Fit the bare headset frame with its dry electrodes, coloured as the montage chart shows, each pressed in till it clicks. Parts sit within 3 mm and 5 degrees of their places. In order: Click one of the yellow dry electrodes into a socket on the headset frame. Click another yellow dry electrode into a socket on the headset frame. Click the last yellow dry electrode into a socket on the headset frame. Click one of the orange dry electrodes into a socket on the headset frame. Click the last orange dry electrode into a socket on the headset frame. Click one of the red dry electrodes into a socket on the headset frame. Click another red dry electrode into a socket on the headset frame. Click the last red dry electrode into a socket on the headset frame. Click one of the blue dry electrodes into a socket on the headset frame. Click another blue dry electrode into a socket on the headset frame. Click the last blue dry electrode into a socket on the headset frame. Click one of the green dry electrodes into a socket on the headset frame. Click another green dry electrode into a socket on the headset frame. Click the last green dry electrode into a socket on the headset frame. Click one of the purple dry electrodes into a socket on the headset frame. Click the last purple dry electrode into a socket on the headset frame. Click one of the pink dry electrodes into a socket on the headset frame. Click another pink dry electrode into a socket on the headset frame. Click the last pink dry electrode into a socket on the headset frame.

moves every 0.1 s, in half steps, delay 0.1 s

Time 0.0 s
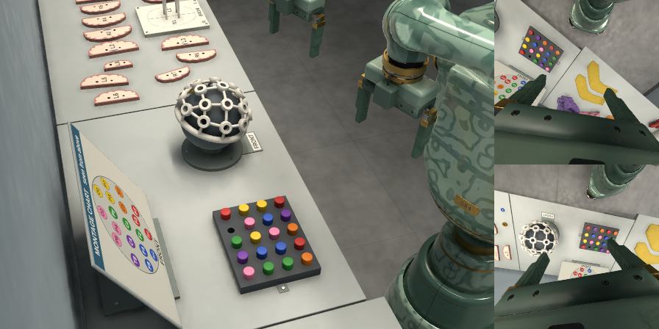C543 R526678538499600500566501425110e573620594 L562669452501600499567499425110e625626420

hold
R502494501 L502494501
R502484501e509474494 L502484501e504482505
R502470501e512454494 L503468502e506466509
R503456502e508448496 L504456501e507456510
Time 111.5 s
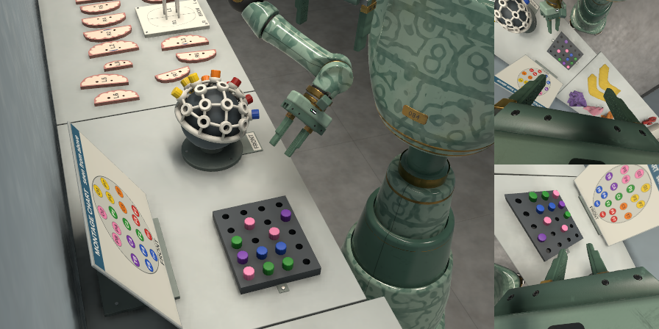C543 R522742520443565450422438509037e502678592 L536636480501600500574499433110e605592461

R501520430493514465500
R503524431493514465500
R504528432493514465500
R503532434494514467500
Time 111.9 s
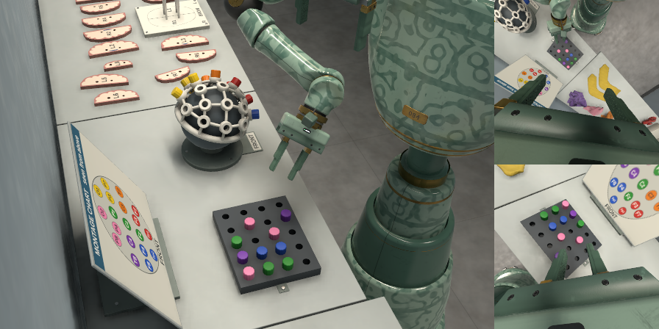C543 R522747505456575451410461521037e500678582 L536636480501600500574499433110e605592461

R502534435497516466500
R500538434497516466500
R502542432497514466500
R503546431498512472500
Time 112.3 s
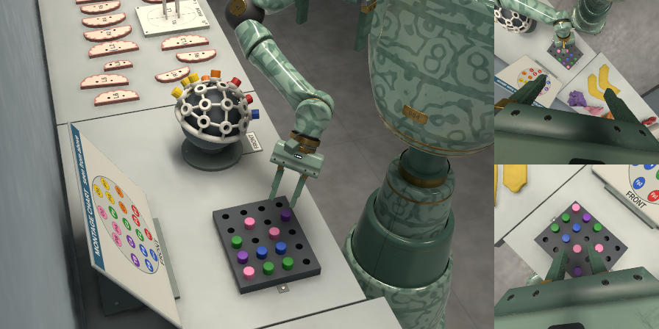C543 R522755490471583453406486532037e501680572 L536636480501600500574499433110e605592461

R502552435499510477500
R501554457499506487500
R501550481499502494500
R501536496
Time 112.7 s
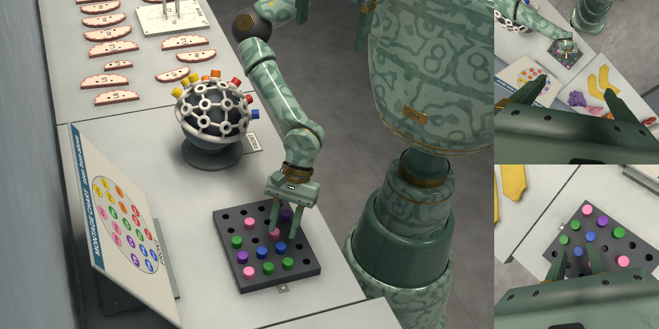C543 R522766478480586454408500539037e505683561 L536636479501600500574499433110e605592461

R500520500500500500500
hold
hold
hold
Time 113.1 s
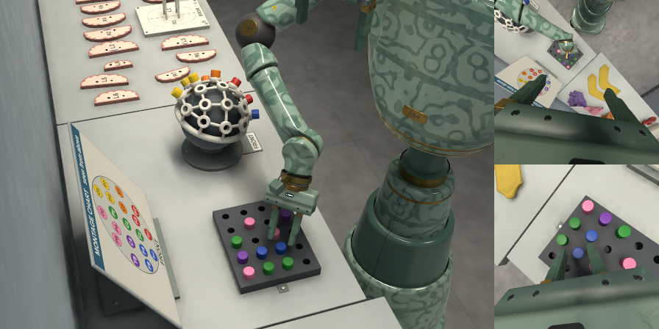C543 R522770477481586454408500539037e507686560 L536636480501600500574499433110e605592461

hold
hold
R502518501
R503536502
R503536502
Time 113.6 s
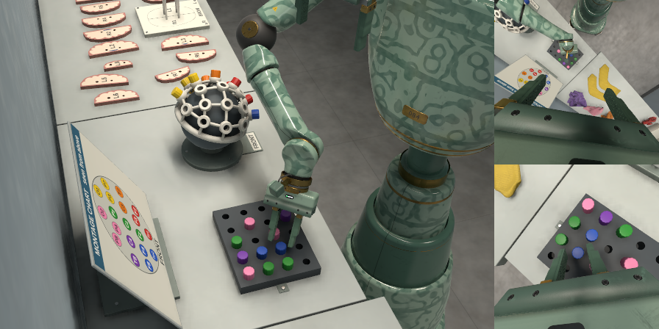C543 R523773478481586454408500539037e508686560 L536636480501600500574499433110e605592461

R500526503
R499512502
hold
hold
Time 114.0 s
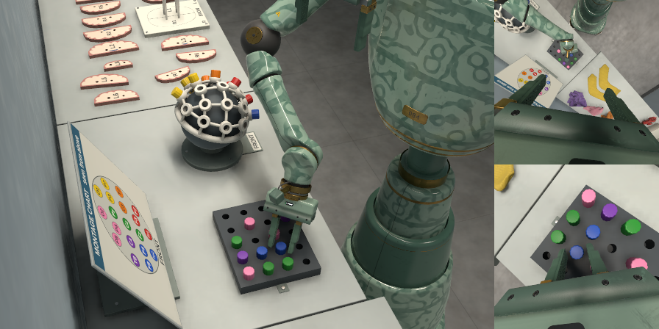C543 R523778478481586454408500539037e510689559 L536636480501600500574499433110e605592461

R502500501502500501475
hold
R500500500500500500500
hold
hold
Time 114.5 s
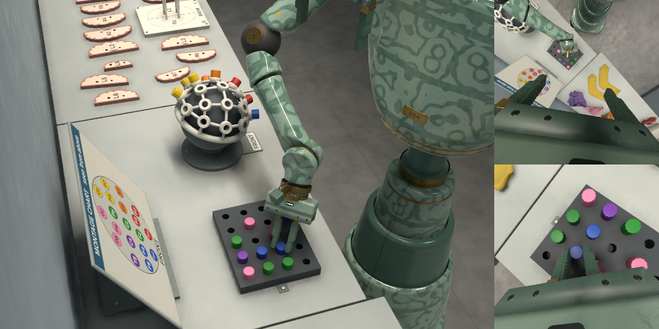C543 R523778478480587454408500539023e510689558 L537636480501600500574499433110e605592461

hold
R500478500
R500452503
R500426507504494505500
R498414516509488511500
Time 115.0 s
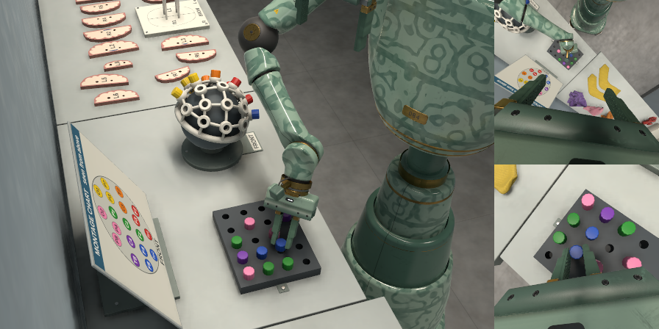C543 R523773478480587454408500539023e508687560 L536636479501600500574499433110e605592461

R498430533513484517500
R498460548517480522500
R498478555520476524500e484474508
R496484554520476524500
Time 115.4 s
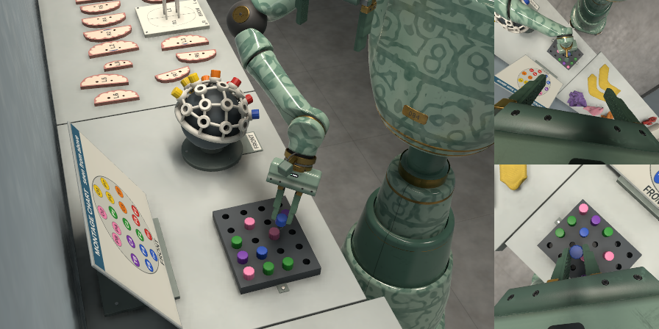C543 R522759485475588459405486527023e502679563 L536636479501600500574499433110e605592461

R497486552523478523500
R497486552524478522500
R497486552524478522500
R497486552525480520500
